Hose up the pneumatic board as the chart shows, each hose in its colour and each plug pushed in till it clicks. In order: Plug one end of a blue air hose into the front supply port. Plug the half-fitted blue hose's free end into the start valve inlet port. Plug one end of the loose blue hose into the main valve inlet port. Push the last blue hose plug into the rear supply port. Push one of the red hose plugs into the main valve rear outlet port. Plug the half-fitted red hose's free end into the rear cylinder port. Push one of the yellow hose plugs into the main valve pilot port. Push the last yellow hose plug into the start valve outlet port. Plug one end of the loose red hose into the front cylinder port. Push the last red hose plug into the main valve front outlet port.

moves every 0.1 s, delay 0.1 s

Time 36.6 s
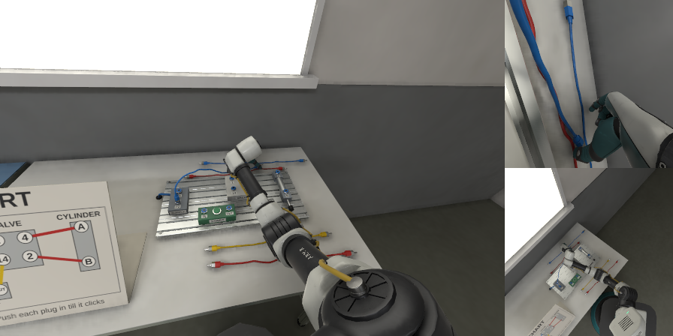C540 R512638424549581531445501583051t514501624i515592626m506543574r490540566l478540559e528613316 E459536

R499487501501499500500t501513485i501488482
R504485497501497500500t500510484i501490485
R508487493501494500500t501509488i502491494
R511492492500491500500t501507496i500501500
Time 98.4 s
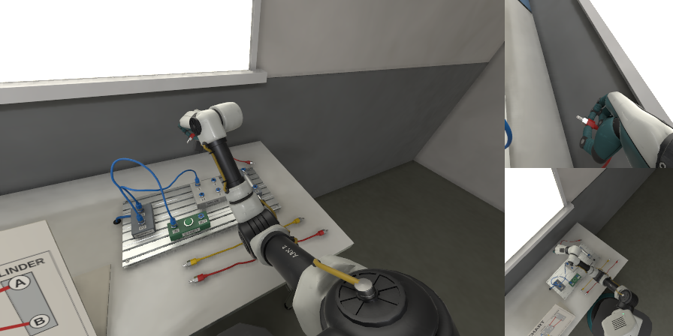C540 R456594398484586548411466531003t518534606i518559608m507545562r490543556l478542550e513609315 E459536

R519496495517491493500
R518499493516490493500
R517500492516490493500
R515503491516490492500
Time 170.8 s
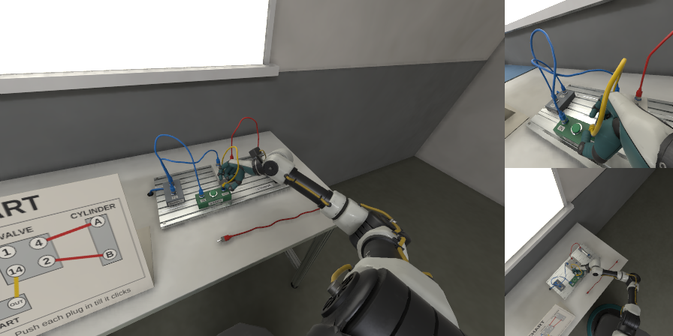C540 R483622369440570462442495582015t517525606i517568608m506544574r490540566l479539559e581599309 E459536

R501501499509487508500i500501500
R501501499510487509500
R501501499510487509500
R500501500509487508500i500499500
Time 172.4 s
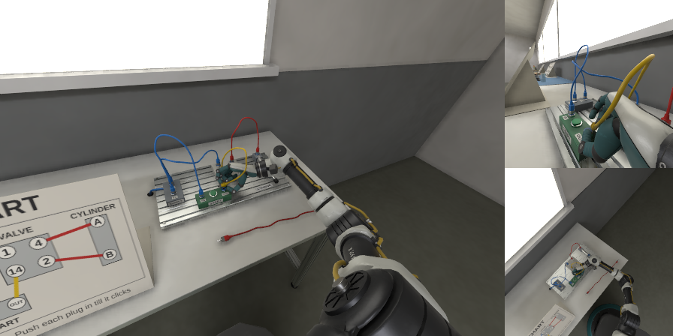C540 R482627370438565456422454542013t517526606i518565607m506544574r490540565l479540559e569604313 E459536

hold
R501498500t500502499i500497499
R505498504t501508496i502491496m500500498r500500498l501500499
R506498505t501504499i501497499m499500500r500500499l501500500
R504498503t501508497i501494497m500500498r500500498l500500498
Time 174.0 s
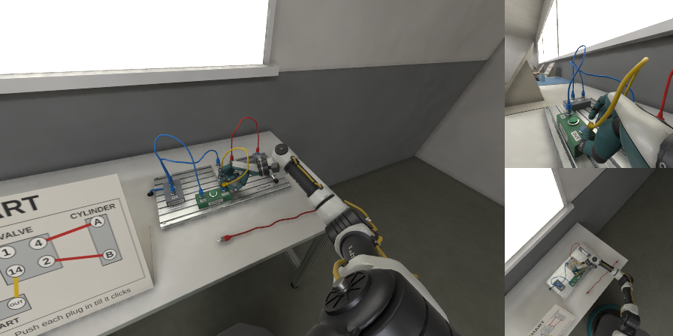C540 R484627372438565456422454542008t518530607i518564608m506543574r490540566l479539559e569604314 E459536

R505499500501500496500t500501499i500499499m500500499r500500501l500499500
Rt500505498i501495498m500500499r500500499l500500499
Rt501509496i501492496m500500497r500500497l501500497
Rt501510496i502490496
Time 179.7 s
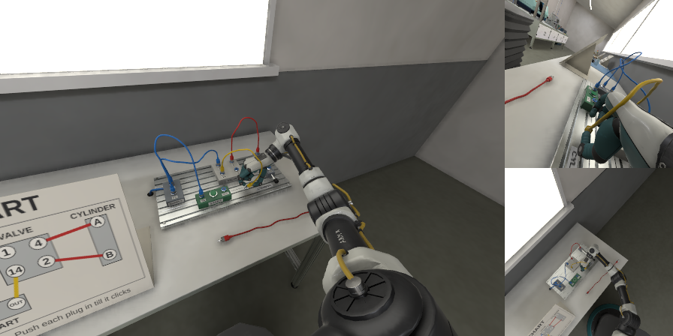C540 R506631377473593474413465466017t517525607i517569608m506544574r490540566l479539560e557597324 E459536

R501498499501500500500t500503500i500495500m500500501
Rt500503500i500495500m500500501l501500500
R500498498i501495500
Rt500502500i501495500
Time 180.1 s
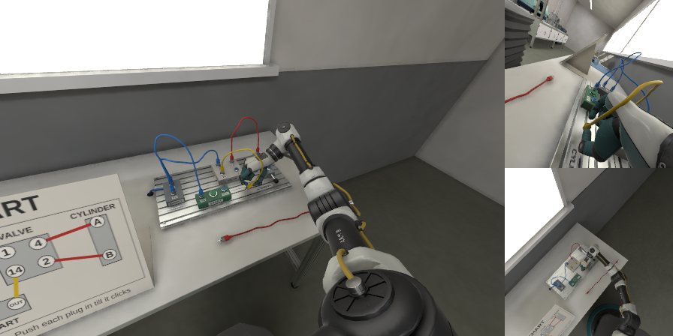C540 R506631377473593475413465466009t517529606i518563608m506544574r490540566l479539559e557597324 E459536

Rt500503500i500495500
Rt500498500i500495500
Ri500495500
Ri501495500
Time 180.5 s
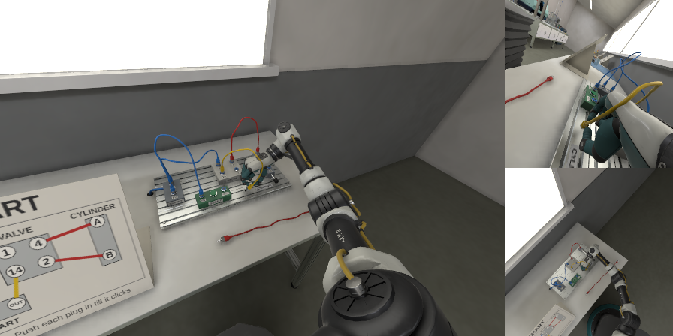C540 R507631377473593475413465466005t517530606i518557608m506544574r490540566l479539559e557597324 E459536

Ri501495500
Rt500502500i500498499
Rt501506498i501496497m500500498r500500498l500500499
Rt500501500i500499499m500500499r501500500l500500501
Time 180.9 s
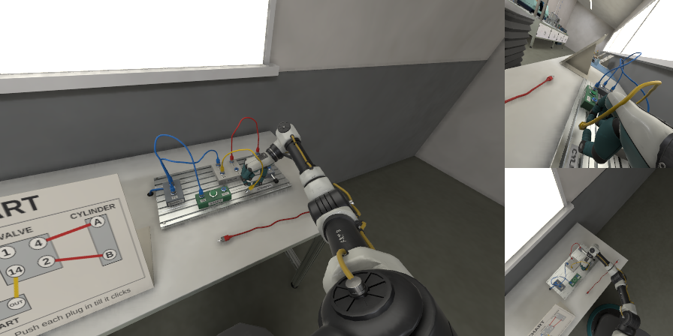C540 R507631377473593475413465466004t517529606i519553608m506544574r490540566l479539559e557597324 E459536

Rt500502499i500496499m500500499r500500499l500500499
Rt500502499i500496499m500500497r500500497l500501498
Rl501500497
Rt501505499i501496498m500500497r500500497l501501497
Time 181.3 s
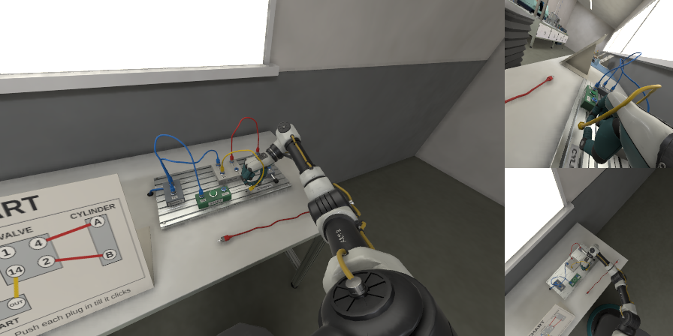C540 R507631377473593475413465466000t518533605i520549606m506543571r490540564l478539558e557597324 E459536

R500497498t501505499m500500497r500500497
R502490498500501500500t500505499i500497499m500500497l500500498
R504484497499502499500t500503500i500499500m500500497r500500497l500500498
R500480496497507498500t500503500m500500497l500500498
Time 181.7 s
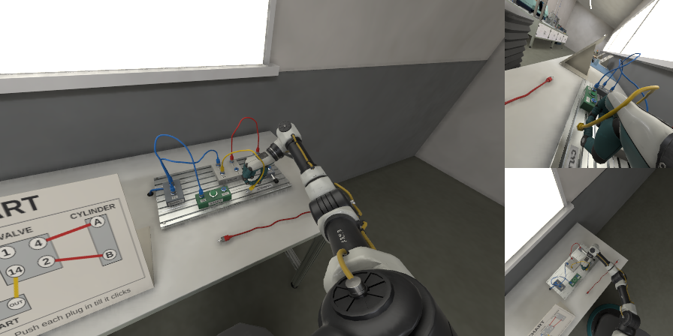C541 R507629377472593475413465466000t518536605i520547606m506544568r490540560l479540555e558597323 E459536

R493481495495513497500t500504499i500498499m500500497r500501497l500501498
R490486495495513497500t501505498i501497498m500500497l500501498
R493492497497508498500t501506497i501496497m500501498
Rt501507497i501495497r500501499l500501499
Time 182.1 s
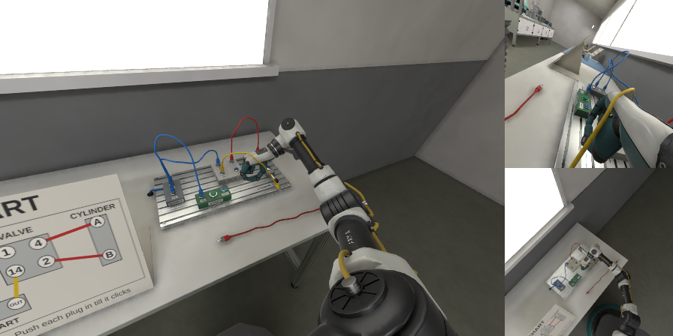C540 R505624376472592473407467481000t518537605i521548606m507544564r490541557l478541552e564595322 E459536

Ri501492495m500501499l500501499
Rr500501499
Ri502492495r500501499
Ri501494496r500501499
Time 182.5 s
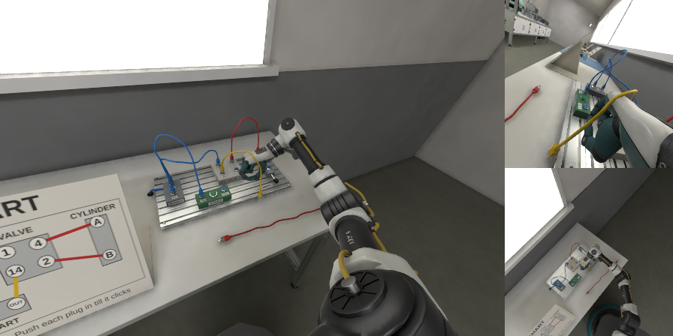C540 R504624376472592473407467483000t517537605i520548607m507545563r490542556l478542551e565595321 E459536

Rt501503498i501499498m500501498r500501498l500501498
Rt500499500i500502500m500501500r499501499l500500499
Rm500499502r499500502l501499502
Rm500499504r500499504l501498503
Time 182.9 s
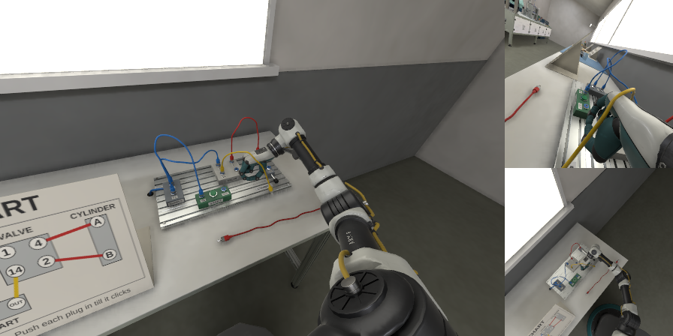C540 R504623376472592474407467483000t517537605i520549607m507546562r490543555l478542550e565595322 E459536

Rt500502499i500498499m500499505r500499504l501499504
Rt501506497i501495497m500500502l501500502
Rt501507496i501494496m500500499r500501499l500500499
Rt501503499i500498499m500500497r500501497l500501498
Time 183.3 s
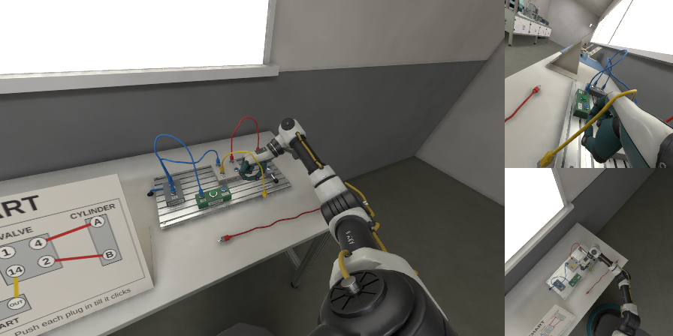C540 R504624376472592473407467483000t517538605i521549606m507544566r490542559l479541554e565595322 E459536

Rt500499500i499501500
Ri499501501m500500501r499500500
Rm500500502r500499502l501499502
Rt500501500m500500503r500499503
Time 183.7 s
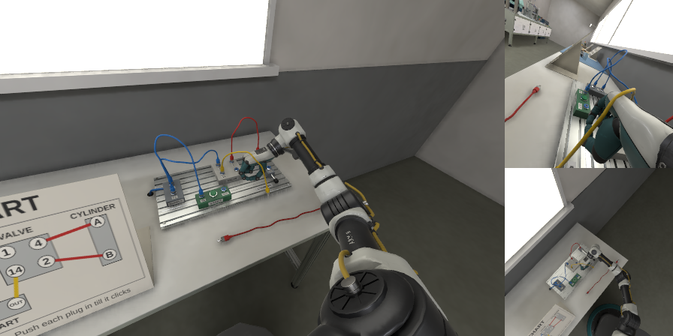C540 R504624376472592473407467483000t517537605i520550607m507544565r490542557l478542552e565595322 E459536

Rt501504499i501496498
Rt501508497i501494496m499500500r500500499l500500499
Rt501507497m500501497r500501498l500501498
Rt500501500i499500500m500500497r500501497
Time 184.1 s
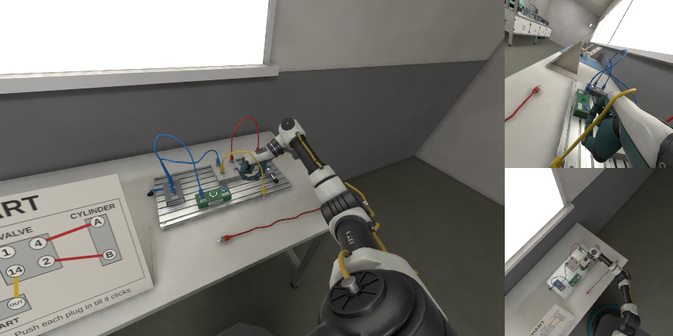C540 R504624376472592473407467483000t518538605i520549607m506544567r490541559l479541554e565595322 E459536

Rt500499500i498501500
Rm500500501r500500501l500500501
Rm500500503r500499502l500499502
Rt501502499i501498499m500500504r500499503
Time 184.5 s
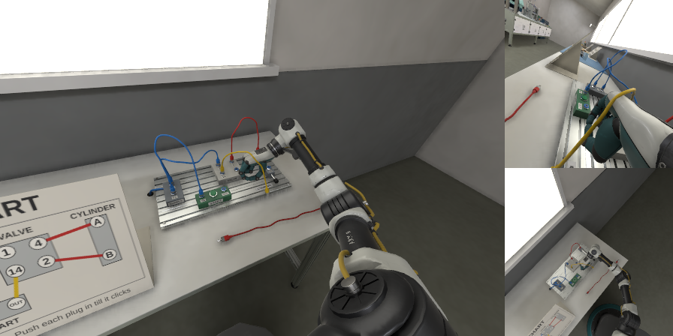C540 R504624376472592473407467483000t517537605i519550607m506544564r490542557l478541552e565595322 E459536

Rt501506497i501495497m500500502r500500501
Rt501507497i501494496m500500499r500501499l501500499
Rt501504498i501497498m500500497r500501497l501501498
Rt500499500i500501500
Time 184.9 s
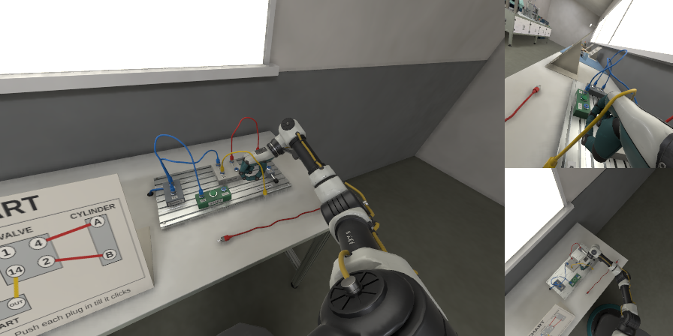C540 R504624376472592473407467483000t518538605i520549606m506544567r490542559l478540554e565595322 E459536

Rm500500499r500500499
Ri499501500m500500501r500500501l500499501
Rm500500502r500499502l500499502
Rt501504499i501497499m500500502r500499502l500499502
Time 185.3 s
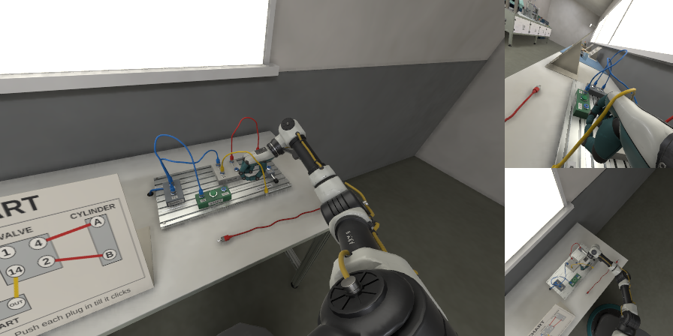C540 R504624376472592473407467483000t517537605i520551606m506544565r490542558l479541552e565595322 E459536

Rt501507497i501493496m500500501r499500500l500500501
Rt501507497m500500498r500501498l500501499
Rt500501500i499499500m500500497l500501498
Rt500499501i499501501r500501498
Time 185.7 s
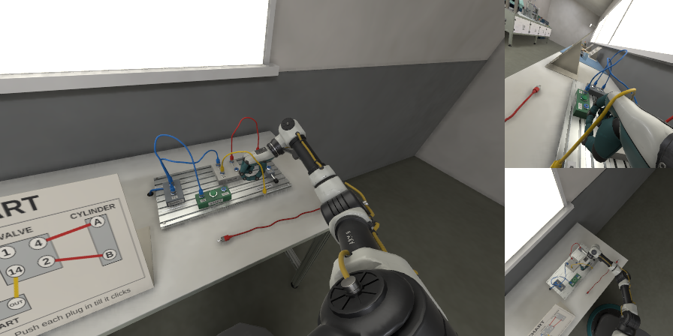C540 R504624376472592473407467483000t518539605i521549606m506544565r490542558l478541553e565595322 E459536

Rt500499500m500500501r500500501l501500500
Rm500500503r500499502l501499502
hold
Rt501504498i501496497m500500502r500499502
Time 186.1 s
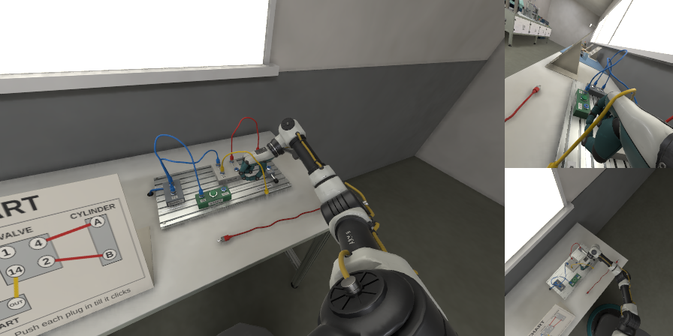C540 R504624376472592473407467483000t517537605i520550607m506544566r490542559l479541553e565595322 E459536

Rt501507497i501493496m500500499r500500499
Rt501507497m500500498r500501498l500501498
Rt500501500i499499500m500500497
Rt500499500i499501500r500501498
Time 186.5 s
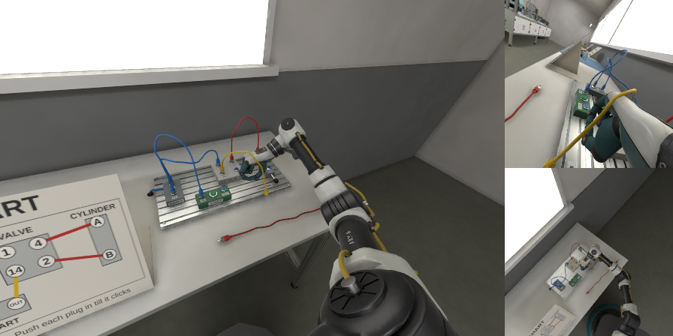C540 R504624376472592473407467483000t517538605i520549606m506544565r490542558l479541553e565595322 E459536

Rm500500501r499500500l500500501
Rm500500502r500499502
Rt500502499i500498499m500500503r500499503l501499502
Rt501506497i501495497m500500501r500500501
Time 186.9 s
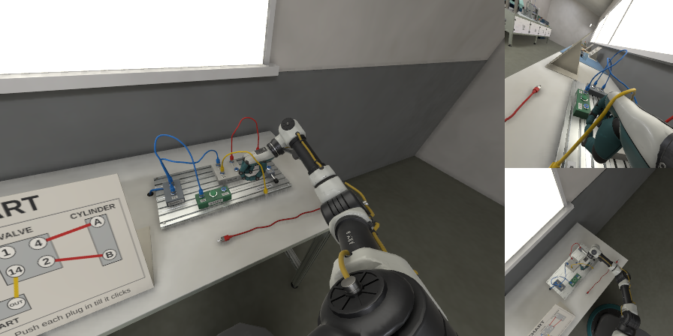C540 R504624376472592473407467483000t517537605i519550607m507544565r490542558l478541553e565595322 E459536

Rt501508496i501494496m500500499r500501499l500500499
Rt501504498i501497498m500500497r500501497l500501498
Rt500499501i499501501
Rm500500499r500500499
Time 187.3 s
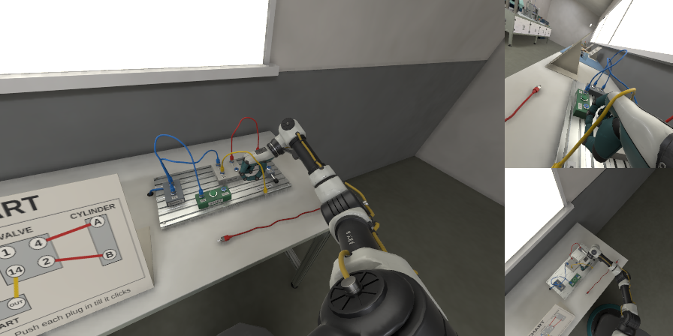C540 R504624376472592474407467483000t517539605i521549606m507544564r490542558l478541552e565595322 E459536

Rt500499500m500500502r500500501l500500501
Rm500500503r500499502l500499502
Rt501504498i501497498m500500503r500499502
Rt501508497i501494496m500500501r499500500l501500500
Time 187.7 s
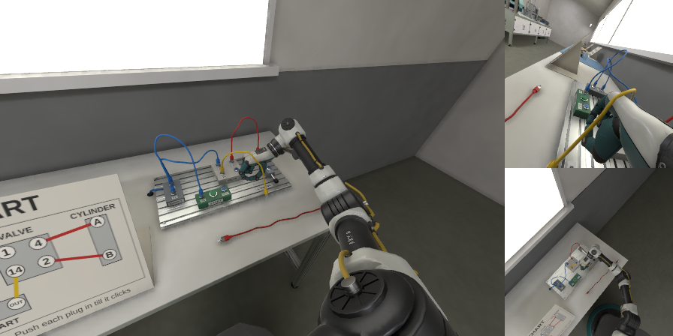C540 R504624376472592473407467483000t517537605i519550607m507544566r490542559l478541553e565595322 E459536

Rm500501498r500501498l500501499
Rt500501500i500499500m500500497l500501498
Rt500499500i500501500m500501498r500501498
Rm500500501r500500501l501500500
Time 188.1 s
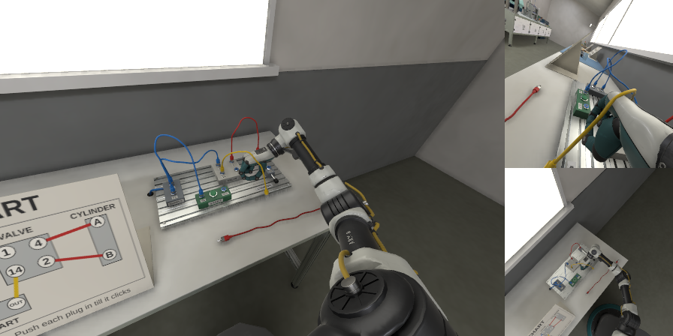C540 R504624376472592473407467483000t517538605i520550607m507544564r490542557l478541552e565595322 E459536

Rm500500502r500499502l501499502
Rt501502499i501498499m500499503r500499503
Rt501505497i501495497m500500501r500500501
Rt501507497i501493496m500500499r500501499l500501499
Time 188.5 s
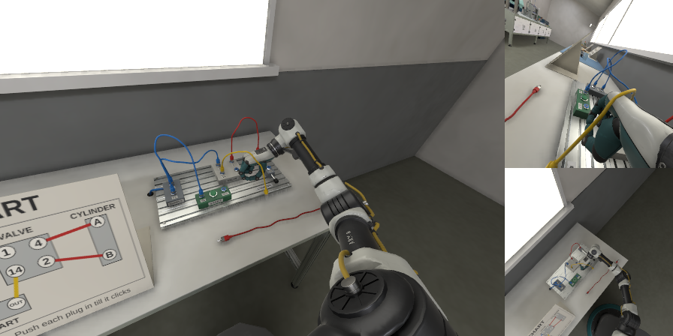C540 R504624376472592473407467483000t517538605i520550606m507544567r490542559l479540554e565595322 E459536

Rt500504498i500496498m500500497r500501497l500501498
Rt500499501i499501501m500500497
Rm500500499r500500499
Rm500500502r500499501l500499501
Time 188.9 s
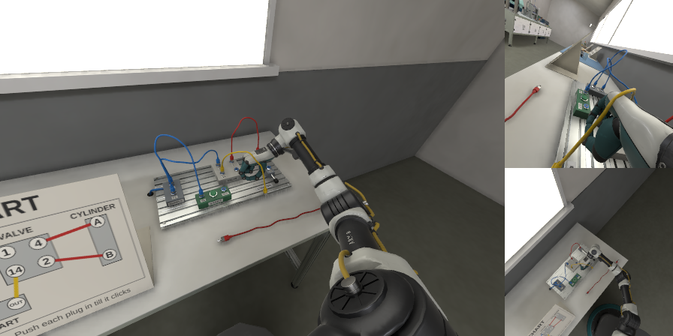C540 R504624376472592473407467483000t517538605i519550607m507544564r490543557l478541552e565595322 E459536

Rt500501499i500499499m500500503r500499503l500499502
Rt501505498i501496498
Rt501507496i501494496m499500500r499500500l501500500
Rt501506497m500501498r499501498l500501498
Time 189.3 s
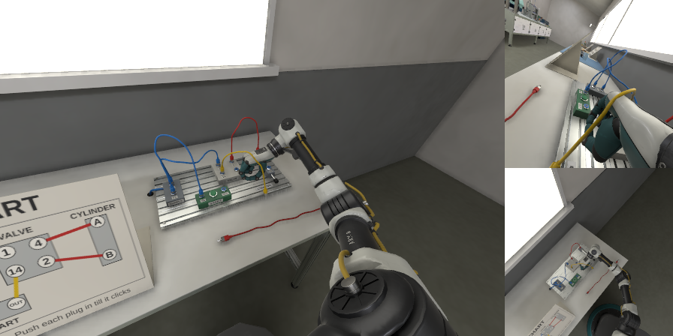C540 R504624376472592473407467483000t517539605i520550607m507544566r490541560l478540554e565595322 E459536

Rt501500500i501500500m500500497
Rt500499500i500501500m500500498r500501498
Rm500500501r500500501l501500501
Rm500500503l501499502
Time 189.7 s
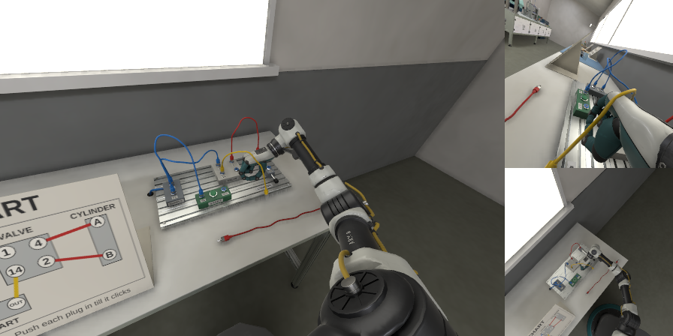C540 R504624376472592474407467483000t517538605i520551607m506544564r490542557l478541552e565595322 E459536

Rt500502499i500498499r500499503l501499503
Rt501506497i501495497r500500501l500500501
Rt501507497i501494497m500500499r500500499l500501499
Rt501503499i501497499m500500497r500501497l500501498
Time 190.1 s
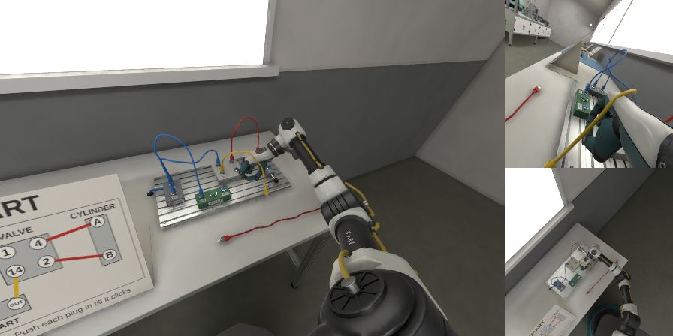C540 R504624376472592473407467483000t517539605i520550606m507544567r490542560l478541554e565595322 E459536

Rt500499501i500501501l500501498
Rm500500499r500500499l500500499
Rt500499500m500500502r500499501l501499501
Rm500500503r500499502l501499502
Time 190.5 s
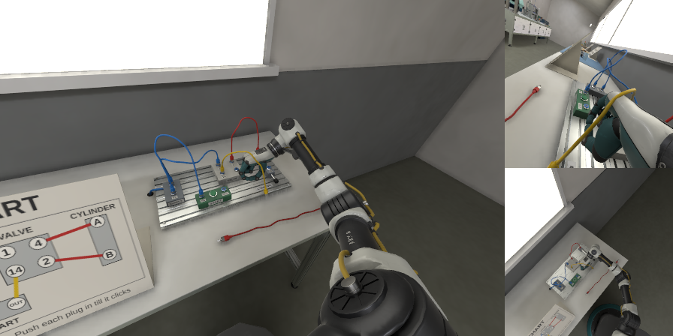C540 R504624376472592473407467483000t517538606i520551607m507544564r490542557l478542552e565595322 E459536

Rt501504498i501496498
Rt501507497i501493496m499500500r500501500l500500501
Rt501507497m500500498r500501498l500501499
Rt501503498i500497498m500500497l500501498
